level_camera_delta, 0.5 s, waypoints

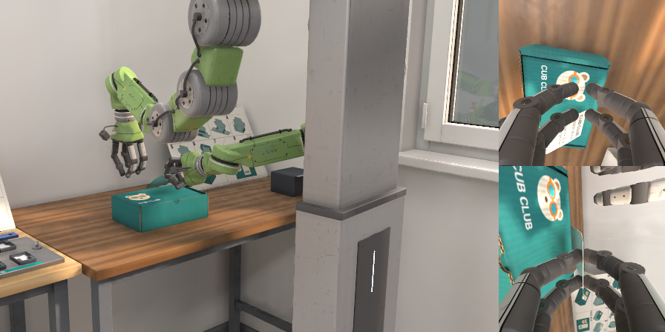R -215 383 1663, -63 33 70, -22 -94 24, 0, tips 18 -5 146, 18 6 146, -18 6 146, -18 -5 145. L -336 370 1644, 4 99 9, -77 -3 64, 8, tips 18 12 146, 18 -12 146, -18 -11 146, -18 12 147. Base. Camera 1324, 0 21 98, 100 -2 0

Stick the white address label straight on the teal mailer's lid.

R505523500492500492500t500512494i500482491m500482491r500516492 L570527572487516497501t500499499i500500500m500500500r500500500 B500500500
